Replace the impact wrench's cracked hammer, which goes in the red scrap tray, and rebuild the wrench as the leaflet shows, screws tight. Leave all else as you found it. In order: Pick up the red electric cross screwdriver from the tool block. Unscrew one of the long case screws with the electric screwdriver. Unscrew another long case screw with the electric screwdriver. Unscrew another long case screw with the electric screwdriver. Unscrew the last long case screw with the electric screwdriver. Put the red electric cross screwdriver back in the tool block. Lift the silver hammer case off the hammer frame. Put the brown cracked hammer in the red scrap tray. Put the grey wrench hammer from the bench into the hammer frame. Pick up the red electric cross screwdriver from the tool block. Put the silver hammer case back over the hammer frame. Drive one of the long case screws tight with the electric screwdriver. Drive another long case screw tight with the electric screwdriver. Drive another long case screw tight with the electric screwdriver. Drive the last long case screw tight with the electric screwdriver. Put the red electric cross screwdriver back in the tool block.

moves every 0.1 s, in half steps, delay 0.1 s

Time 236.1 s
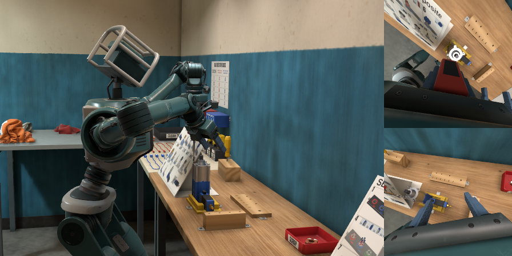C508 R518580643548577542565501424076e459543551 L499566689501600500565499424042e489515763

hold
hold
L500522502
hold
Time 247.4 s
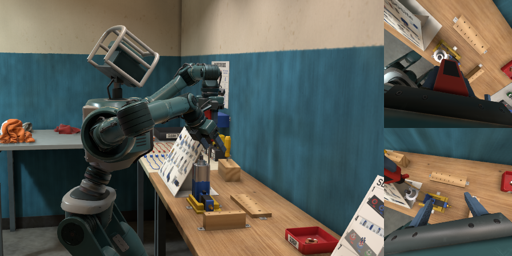C508 R518580643548577542565501424076e459543551 L514567681501600499567499426042e495517753

hold
hold
L500508502502500502500
L500496502502494502500
L499476506
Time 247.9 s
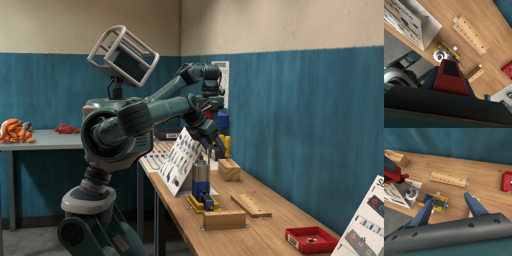C508 R518580643548577542565501424076e459543551 L514567680500600499567499426042e495517753

L496458515502498500500e485482506
L489462538502504498500e478486531
L485484558500508500500e479500555
L487506554
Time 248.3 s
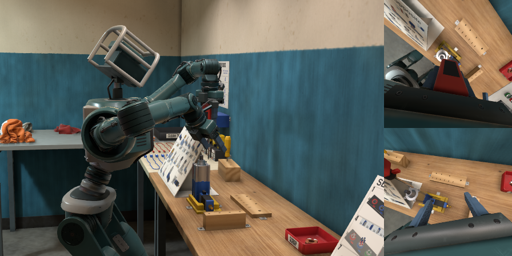C508 R518580643548577542565501424076e459543551 L513562686501600500567500426042e491516759

L492518535500504500500
L496532515
L498536502
L500526500
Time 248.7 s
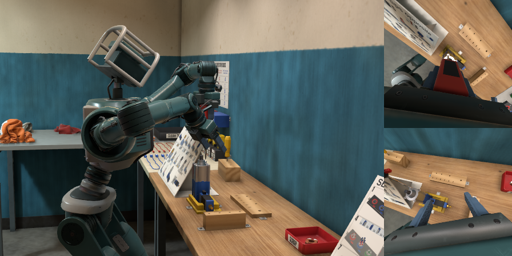C508 R518580643548577542565501424076e459543551 L511566692501600500565499424042e491518764

hold
hold
hold
hold
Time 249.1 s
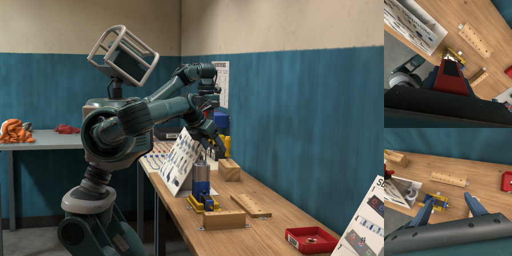C508 R518580643548577542565501424076e459543551 L511566692501600499565499424042e491518764

hold
hold
L500518502
hold
